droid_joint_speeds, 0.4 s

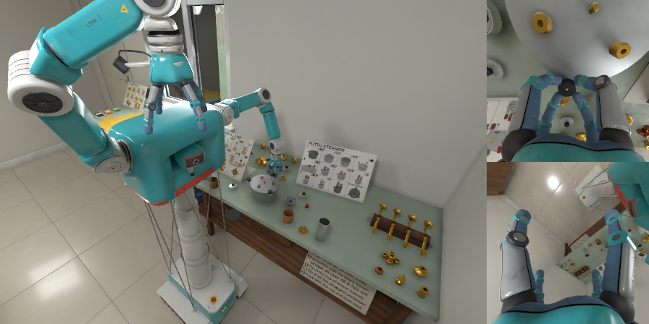R joints 150 56 -107 68 143 -115 -46, 365 -210 787, 0 0 -100, 0 100 0, 126, tips 0 -73 123, 72 0 123, 0 72 123, -72 0 123. L joints 2 96 -58 109 -107 34 -101, 196 555 114, 1 0 -100, -59 -81 0, 29, tips 0 21 123, 22 0 124, 0 -21 124, -20 0 123. Torso joints 601. Base. Camera 753 -483 970, -51 66 -55, 79 61 0

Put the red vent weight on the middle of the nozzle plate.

[0.00, 0.00, 0.00, 0.00, 0.00, 0.00, 0.00, 0.00, 0.000, 0.000, 0.000, 0.000, 0.000, 0.000, 0.000, 0.000, 0.000, 0.000, 0.000, 0.000, 0.00, 0.00, 0.00, 0.00, 0.00, 0.00, 0.00, 0.63, 0.000, 0.010, 0.000, 0.008, 0.000, 0.000, 0.000, -0.009, 0.000, -0.011, 0.000, 0.000, 0.000, 0.000, 0.000, 0.000]
